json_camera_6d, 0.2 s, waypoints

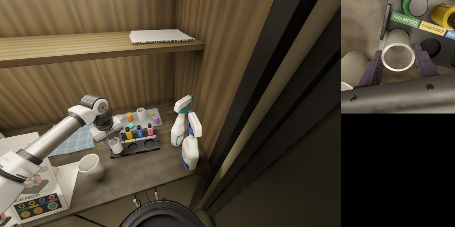R -260 135 582, 0 74 67, 74 -45 50, 48. Base. Camera 648, 0 -74 -67
{"arm": {"position": [-0.260, 0.135, 0.582], "rotation": [-0.674, -0.498, 0.545, 0.738, -0.454, 0.499], "gripper": 0.048}, "base": [0.000, 0.000, 0.000]}

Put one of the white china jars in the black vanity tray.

{"arm": {"position": [-0.261, 0.142, 0.589], "rotation": [-0.674, -0.498, 0.545, 0.738, -0.448, 0.504], "gripper": 0.043}, "base": [-0.001, 0.000, 0.000]}
